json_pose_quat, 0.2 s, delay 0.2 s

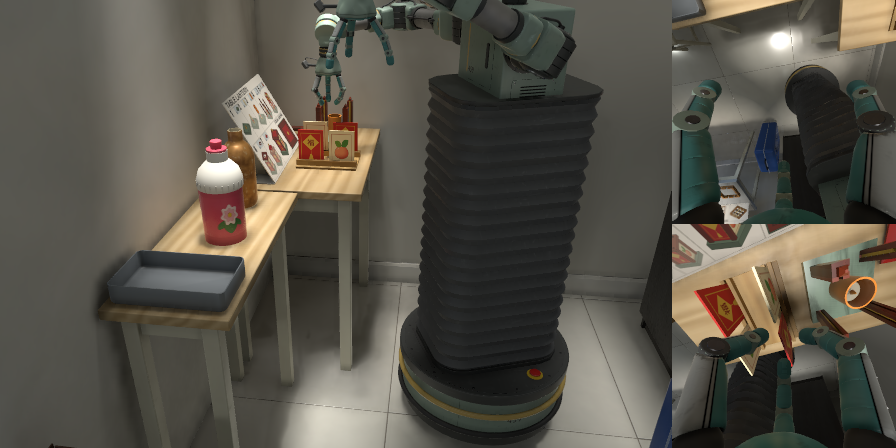R 409 -532 948, 0 0 -100, -93 -38 0, 40, tips 0 -28 147, 25 14 147, -24 14 147. L 449 69 1202, 0 0 -100, 0 -100 0, 142, tips 0 82 147, 71 -41 147, -71 -41 147. Base. Camera 762 1429 1465, -17 -88 -45, -98 19 -2
{"right": {"position": [0.409, -0.532, 0.948], "rotation": [0.000, -0.830, 0.558, 0.001], "gripper": 0.040, "thumb": [0.000, -0.028, 0.147], "index": [0.025, 0.014, 0.147], "middle": [-0.024, 0.014, 0.147]}, "left": {"position": [0.449, 0.069, 1.202], "rotation": [0.001, -1.000, -0.001, 0.001], "gripper": 0.142, "thumb": [0.000, 0.082, 0.147], "index": [0.071, -0.041, 0.147], "middle": [-0.071, -0.041, 0.147]}, "base": [0.000, 0.000, 0.000]}

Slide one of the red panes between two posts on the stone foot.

{"right": {"position": [0.475, -0.461, 0.933], "rotation": [-0.001, -0.970, 0.244, 0.001], "index": [0.024, 0.014, 0.147]}, "left": {"position": [0.448, 0.069, 1.202]}}
